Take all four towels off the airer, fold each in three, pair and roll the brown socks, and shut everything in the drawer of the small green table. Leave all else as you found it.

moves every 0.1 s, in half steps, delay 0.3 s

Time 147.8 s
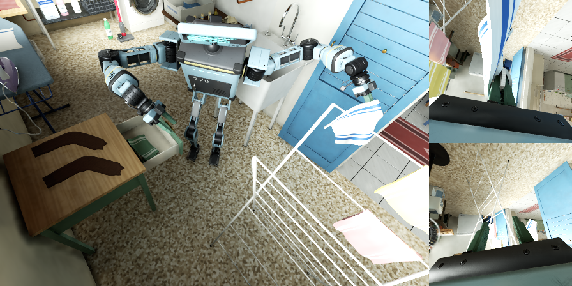C554 R471690408574564479520509597051e387663483 L709663435551558436578500563003e651652538

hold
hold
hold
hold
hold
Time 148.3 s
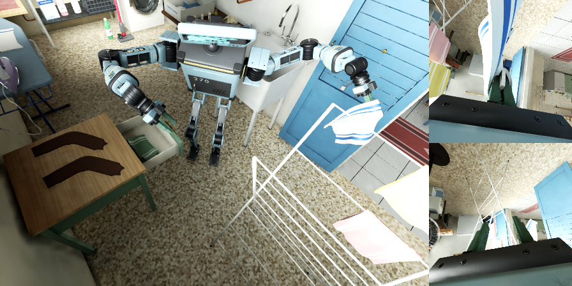C554 R471690408574564479520509597051e387663483 L709663435551558436578500563003e651652538

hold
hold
L466504504498510500500
L432510505498522498500
L416512507498528498500
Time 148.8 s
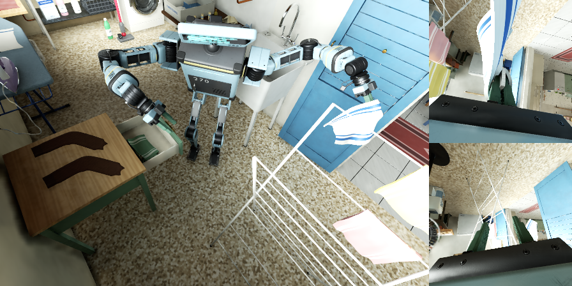C554 R471690408574564479520509597051e387663483 L709663435551558436578500563003e651652538

L416512507498528500500
L418514507498528502500
L418514507498528500500
L416514507498528500500e491542527
L416514507498528500500e498560516
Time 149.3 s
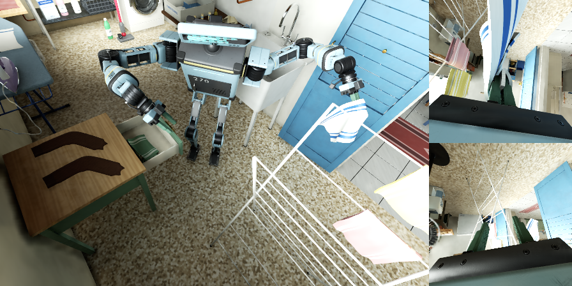C554 R471690408574564479520509597051e387663483 L691666437539556427589500547003e648656547

L416514507498530500500e499568512
L418512507498530500500e500566504
L418512507498528500500e498554502
L416514505500528500500e500552498
L417512495500528500500e507548485
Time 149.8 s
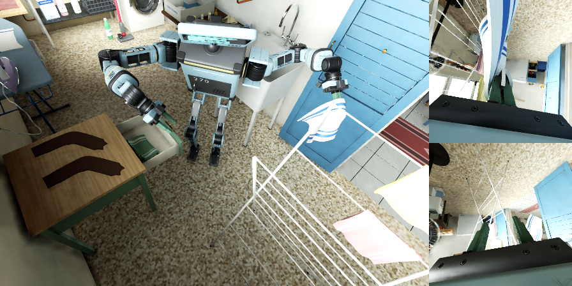C554 R471690408574564479520509597051e387663483 L669669439518554418597501522003e646668554

L420508480498528500500e512530477
L423508474498526500500e513512474
L421508474498526502500e513504474
L419506474498526502500e517504468
L421508474498526500500
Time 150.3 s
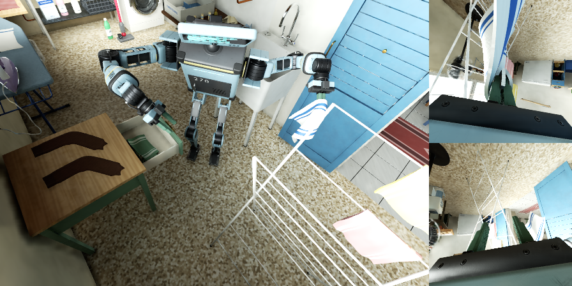C554 R471690408574564479520509597051e387663483 L647672438498553415600500497003e646681552

L423506474498526500500
L421508476498526500500
L419508476498528500500
L421508476498528502500
L421506476498526502500
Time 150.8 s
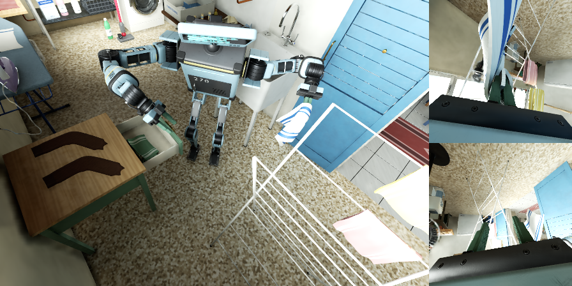C554 R471690408574564479520509597051e387663483 L625674431478551417597500474003e651682544

L421506476498524500500
L421498474500516500500
L418492470502506500500
L416490467504500498500
L416490467504500498500
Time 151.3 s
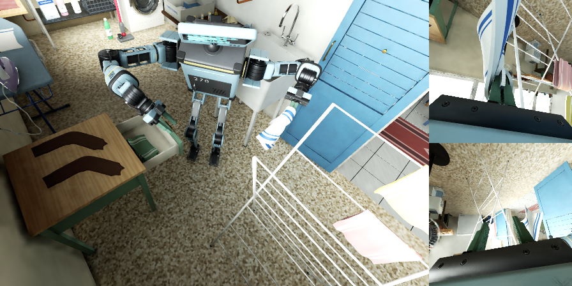C554 R471690408574564479520509597051e387663483 L604676424459550424588500453003e656679533

L416488467
L416488469502502500500
L416490469504502500500
L418490468504500498500
L418488468504500498500
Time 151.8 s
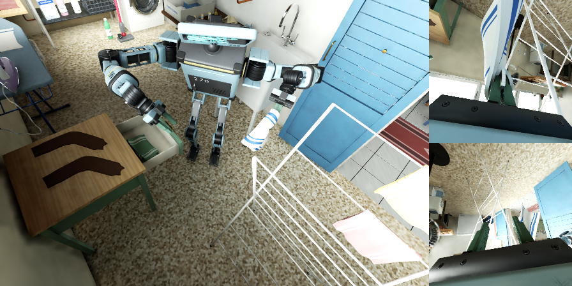C554 R471690408574564479520509597051e387663483 L581673416459553426588500452003e660670506

L418488466e451488378
Re498496500 L416490467502500500500e444482387
L418488470504500498500
R500502500502500500500 L427480475506492497500
R500496500 L434470481510484497500
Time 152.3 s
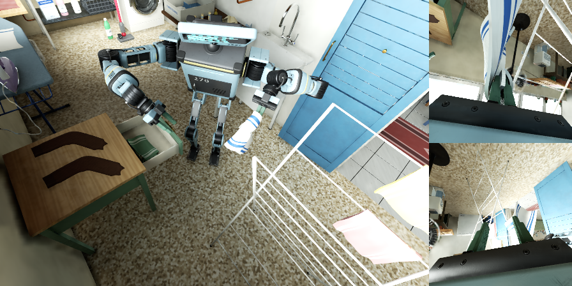C554 R471690408574564479520509597051e387662483 L559670407460556428588501452003e651668471

L436468485512482497500
L436468487512482495500e411450433
L438468484510480495500e410438449
L438468484510480497500
L438466486510480497500
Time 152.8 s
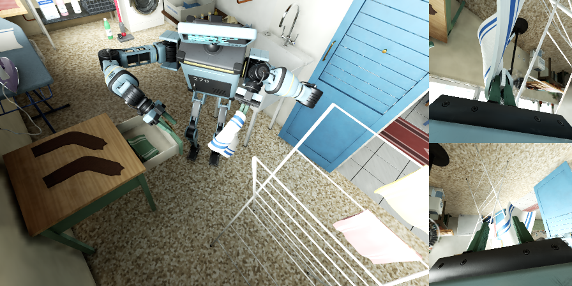C554 R471690408574564479520509598051e387662483 L540664401470563429592501462003e630660445

L442470486510482497500
L463482492506488497500
L488494497
hold
hold
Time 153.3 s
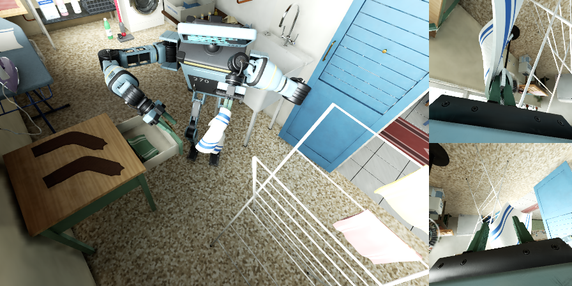C554 R471690408574564479520509598051e387662483 L524655397485571431598500479003e606646434

hold
hold
B500500499
B499499492
B499498481
